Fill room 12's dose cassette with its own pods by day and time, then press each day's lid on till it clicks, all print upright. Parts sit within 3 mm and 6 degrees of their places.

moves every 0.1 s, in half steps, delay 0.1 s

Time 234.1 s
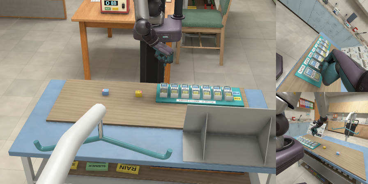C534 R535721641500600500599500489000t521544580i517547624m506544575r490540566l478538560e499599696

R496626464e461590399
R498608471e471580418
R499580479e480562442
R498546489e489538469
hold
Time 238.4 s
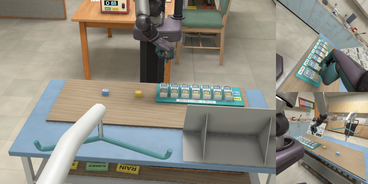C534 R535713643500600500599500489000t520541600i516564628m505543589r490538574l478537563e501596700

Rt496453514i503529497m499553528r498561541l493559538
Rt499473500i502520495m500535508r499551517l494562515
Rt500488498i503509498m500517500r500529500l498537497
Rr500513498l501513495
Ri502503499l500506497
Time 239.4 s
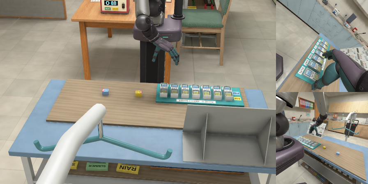C534 R535713643500600500599500489096t515488623i521606624m504606626r487607622l472604602e501596700

hold
hold
hold
hold
hold
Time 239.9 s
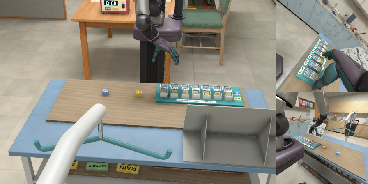C534 R535713643500600500599500489096t515488623i521606624m504606626r487607622l472604602e501596700

done
